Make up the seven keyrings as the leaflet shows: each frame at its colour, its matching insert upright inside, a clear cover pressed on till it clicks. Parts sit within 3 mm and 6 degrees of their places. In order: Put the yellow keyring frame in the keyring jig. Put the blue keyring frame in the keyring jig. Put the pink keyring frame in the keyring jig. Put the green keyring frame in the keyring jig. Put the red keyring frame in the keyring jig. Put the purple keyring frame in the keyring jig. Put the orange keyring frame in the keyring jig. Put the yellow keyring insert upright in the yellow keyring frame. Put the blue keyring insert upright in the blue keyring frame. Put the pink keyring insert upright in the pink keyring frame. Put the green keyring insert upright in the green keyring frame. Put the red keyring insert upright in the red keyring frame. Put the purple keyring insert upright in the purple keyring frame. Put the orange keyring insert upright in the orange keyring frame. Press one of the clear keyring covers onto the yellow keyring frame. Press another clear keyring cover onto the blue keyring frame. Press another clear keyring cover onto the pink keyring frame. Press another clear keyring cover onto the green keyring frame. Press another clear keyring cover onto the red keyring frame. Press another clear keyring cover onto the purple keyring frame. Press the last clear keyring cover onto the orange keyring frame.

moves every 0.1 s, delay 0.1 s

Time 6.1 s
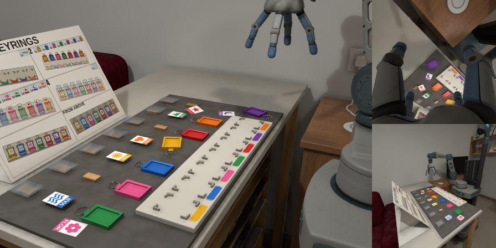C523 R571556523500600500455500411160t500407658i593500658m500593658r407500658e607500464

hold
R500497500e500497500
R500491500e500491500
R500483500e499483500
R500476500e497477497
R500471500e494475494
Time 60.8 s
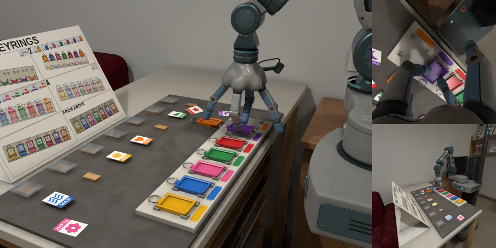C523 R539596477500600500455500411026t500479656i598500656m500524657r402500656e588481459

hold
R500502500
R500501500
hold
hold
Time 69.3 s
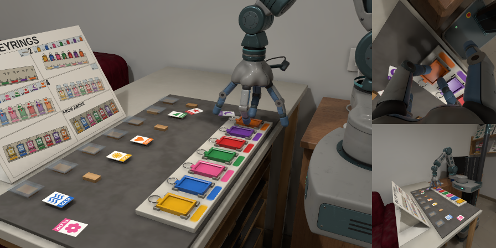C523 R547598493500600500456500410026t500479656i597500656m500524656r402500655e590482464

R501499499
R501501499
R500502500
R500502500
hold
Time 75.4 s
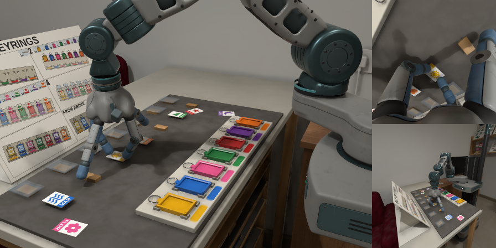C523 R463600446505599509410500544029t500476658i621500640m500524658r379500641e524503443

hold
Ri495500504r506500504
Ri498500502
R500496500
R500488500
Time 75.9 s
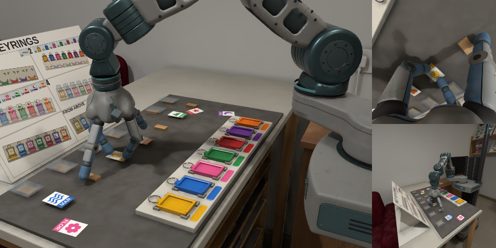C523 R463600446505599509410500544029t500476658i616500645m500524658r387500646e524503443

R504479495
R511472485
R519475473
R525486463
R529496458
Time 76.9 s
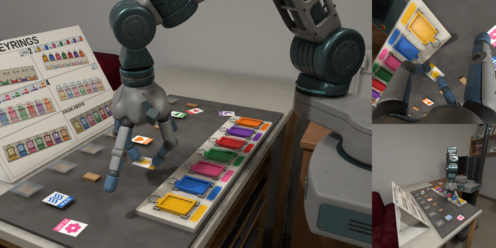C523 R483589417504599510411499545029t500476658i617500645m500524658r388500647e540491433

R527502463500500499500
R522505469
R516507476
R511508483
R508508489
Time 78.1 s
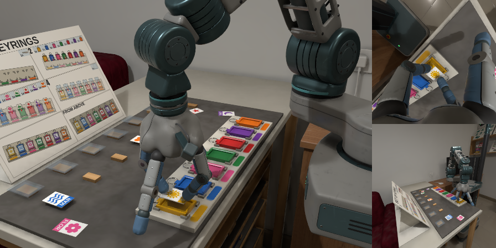C523 R498593395505599510411500545029t500476658i617500645m500524658r388500647e544490424

R500506500
R500511500
R500511501
R500508501
hold
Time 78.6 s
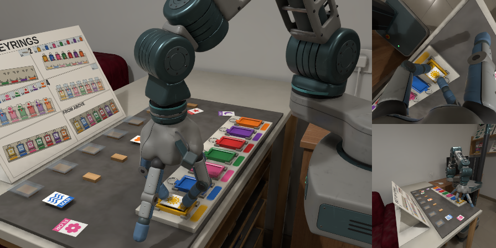C523 R498597395505599510410500545029t500476658i617500645m500524658r388500647e543491423

R500501500
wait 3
Rt500503499i501500499m500496498
Rt500500499i504500497m500500499r495500497
Rt500496500i506500495m500504500r492500494
Rt500495500m500505500r491500493
Ri505500496m500505500r492500493
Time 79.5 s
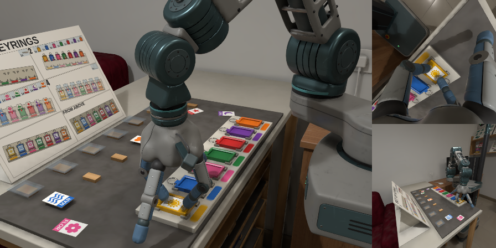C523 R498598395505599510411500545030t500475657i620500641m500524657r382500643e543491423

Rt500495501m500506501r495500496
Rm500506501
Rt500496501
R500497500t500496501m500502501
R500490500m500499500
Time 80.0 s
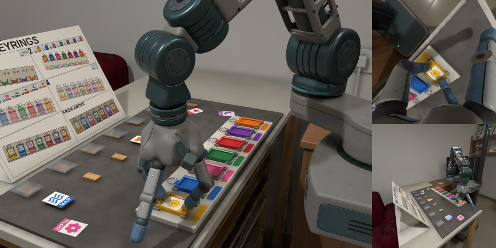C523 R498597395505599509411500545041t500471657i624500638m500531658r376500638e543491423

R491482501t500499500
R477478503t500502500
R463483505e483507500
R454492506e473514495
R450499508e467517493
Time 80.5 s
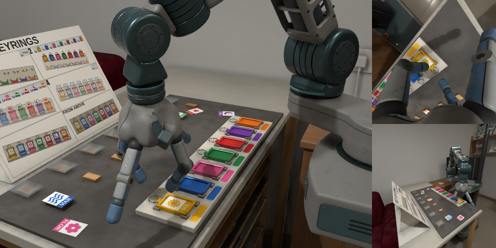C523 R487589397505599509410500545040t500470658i624500638m500530658r376500638e540491424

R448501507e467518493
R448501507500501501500
R448500507
R450502507
R452504506500501501500
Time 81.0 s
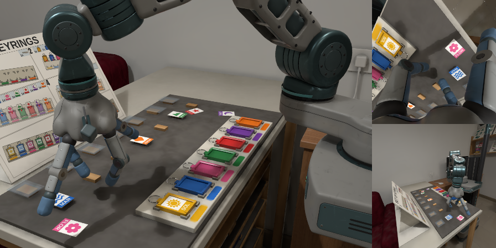C523 R460589401506599509411501545040t500471658i624500638m500530658r376500638e522501420

R460507505
R470511504
R481512503
R489510502
R495506501
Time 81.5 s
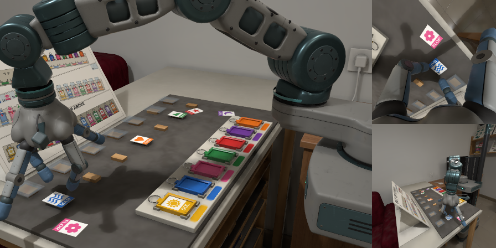C523 R444593403506599509411501546040t500471658i624500638m500530658r376500638e507511416

R498503500
hold
hold
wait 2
R499507499
R499513497500499500500
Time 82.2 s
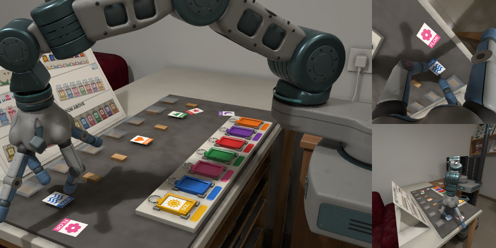C523 R442595403505599509411500546040t500471658i624500638m500530658r376500638e506512415

R499514497
R499510498
R499505500
R499502500
hold
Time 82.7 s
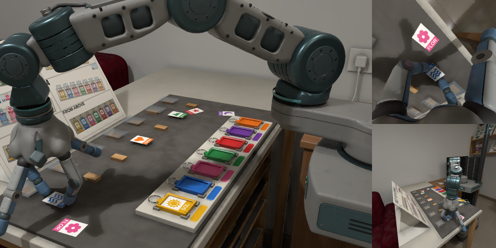C523 R441600402505599509411500545040t500471658i624500638m500530658r376500638e505515415

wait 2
Rt500506500m500495500
hold
Rt500506500m500495500
Rt500506500m500495500
Rt500506500m500495500
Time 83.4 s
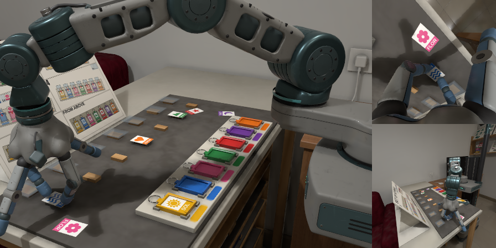C523 R441600402505599509411500545029t500477658i624500638m500525658r376500638e505515415

Rt500503499m500497499
Rt500504497i498500502m500494497r503500502
Ri496500504r504500504
Ri495500504r506500505
Ri496500504r507500505
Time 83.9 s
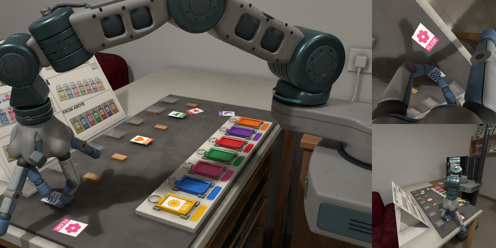C523 R441600402505599509411500545028t500478658i622500640m500526658r378500640e505515415

hold
Ri495500504r506500504
Ri498500502
R501495500
R501487500
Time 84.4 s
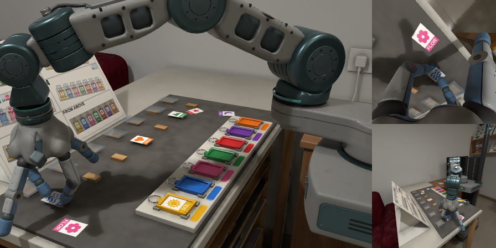C523 R441600402505599509411500545029t500478658i616500645m500526658r387500646e505515415

R508478501
R520471503
R536474506e530474515
R548486508e538475520
R554496508
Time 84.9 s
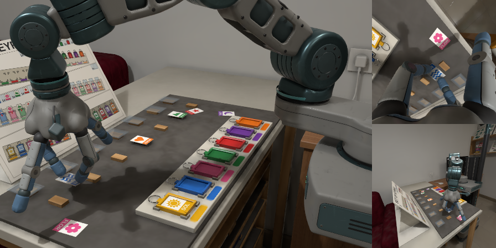C523 R452589403504599509411499545029t500478658i617500645m500526658r388500647e513506418

R555499508
R555500507
R556500508
R556500508
R555500508
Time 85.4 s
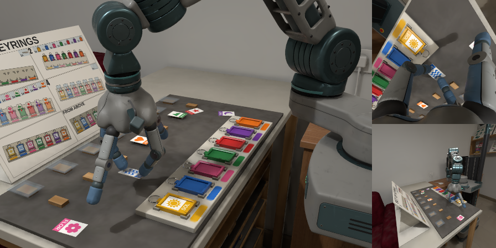C523 R481588408504599509411499545029t500478658i617500645m500526658r388500647e535493428

R549502507
R542505506
R532507505
R523509503
R514509502
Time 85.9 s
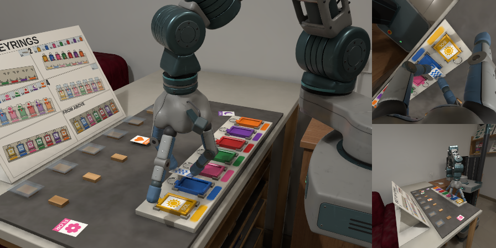C523 R503591411504599509411499545029t500478658i617500645m500526658r388500647e552486434

R508507501
R504504501
hold
hold
R500500500
hold
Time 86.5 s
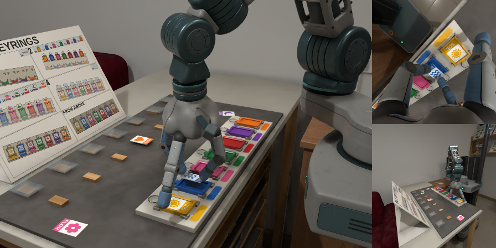C523 R507593411505599509411500545029t500478658i617500645m500526658r388500647e554486434

hold
R500506500
R500511501
R500511501
R501508501
hold
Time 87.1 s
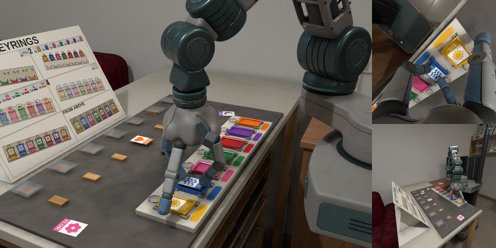C523 R507597411505599509411500545028t500478658i617500645m500526658r388500647e552487433

hold
R500500500r501500501
Rt500502501i507500493m500498501r488500491
hold
Rt500502501
Rt500504501m500497501
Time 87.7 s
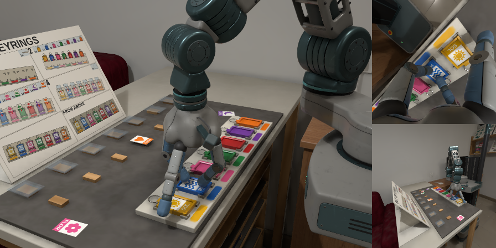C523 R507598412505599509411500545017t500483657i621500641m500519657r380500641e552487433

Rt500504500m500496500
Rt500505500m500496500
Rt500501500m500501500
Rt500485500m500512500
hold
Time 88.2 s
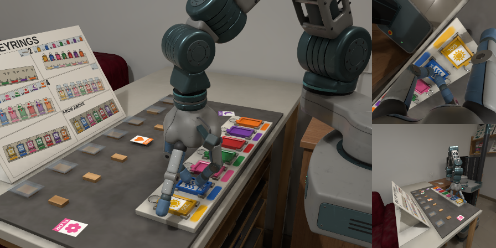C523 R507598412505599509411500545008t500488657i624500638m500515657r376500638e552487433

hold
hold
Rt500497501
Rt500497501m500503501
R500496500t500496501
R500489500m500504501
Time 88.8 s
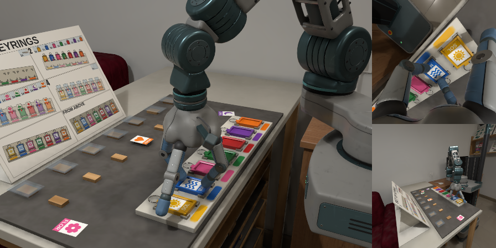C523 R507598412505599509411500545032t500474657i624500638m500526657r376500638e552487433

R492482496t500499500m500501500
R480478491500501500500t500501500
R468483484500508500500m500499500e483508492
R461492481500518501500
R458499480499527501500
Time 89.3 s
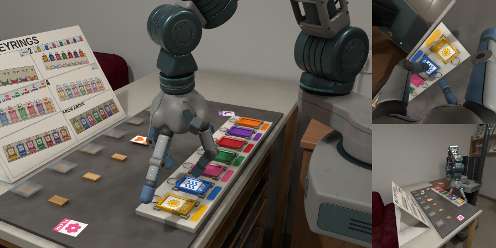C523 R501590409505600509412500547038t500472658i624500638m500528657r376500638e550487432

R456501479498532502500
R456501479498533502500
R457500479498533503500
R457500479499534503500
R457500478499534503500
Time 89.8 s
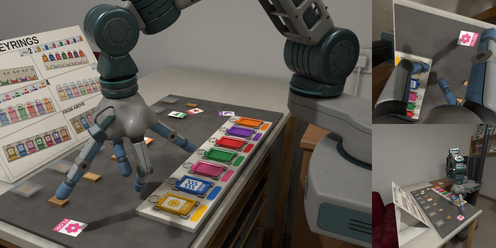C523 R477589397506600503453500588037t500472658i624500638m500528658r376500638e532495425

R460503479499534503500
R463507482500533503500
R471511486500533504500e481517487
R480513490500532504500
R489511495500525503500
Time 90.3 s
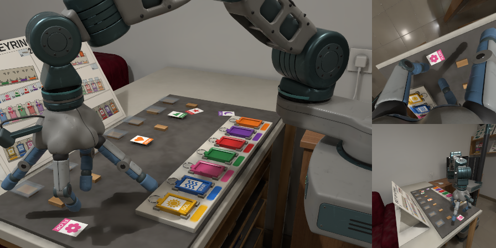C523 R456591387503600500513499599037t500472658i624500638m500528658r376500638e517504416

R494508497500514502500
R497506498500506501500
hold
hold
hold
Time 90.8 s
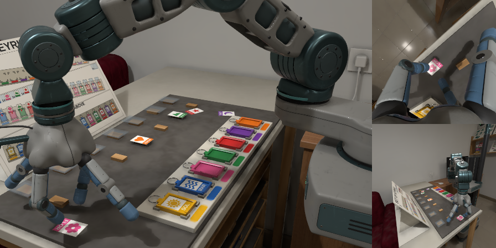C523 R453595385500600500538500592037t500472658i624500638m500528658r376500638e514507414

hold
R500506499t500506500m500495500
R499511499
R499514499500499500500t500503500m500497500
R499514499t500506497i499500501m500491496r501500501
R500511499t500501500i500500499m500498500r500500499
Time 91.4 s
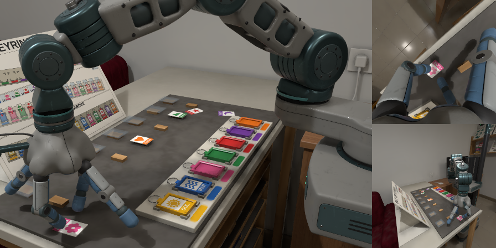C523 R453599385500600500537500593028t500477658i624500638m500524658r376500638e513509414

R500507499r500500499
Ri501500499r499500499
hold
R500500500
hold
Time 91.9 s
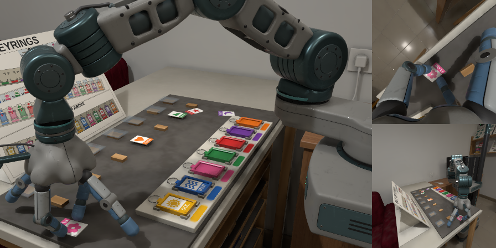C523 R452602384500600500537500593024t500478658i624500638m500522657r376500637e513510413

hold
Rt500505500m500495500
hold
Rt500506500m500495500
Rt500506500m500495500
Rt500506500m500495500
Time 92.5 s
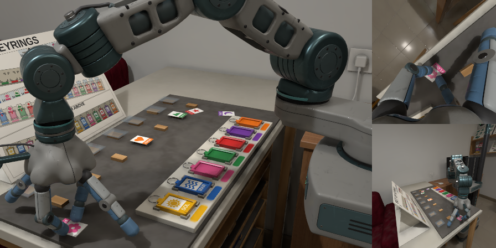C523 R452602384500600500537500593015t500483658i624500638m500518658r375500637e513510413

Rt500503498i498500502m500495498r502500502
Rt500503497i494500505m500494496r506500505
Ri493500506r507500506
Rm500495497r506500505
Ri493500505r507500505
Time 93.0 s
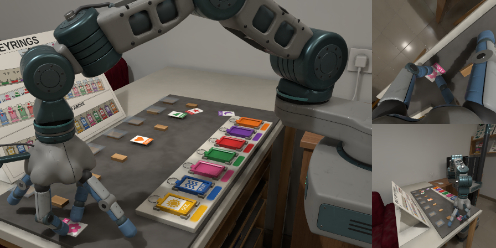C523 R452602384500600500537500593015t500483658i619500642m500517658r381500642e513510413

hold
R500499500i495500504r505500504
R500496500
R500490500
R500485500
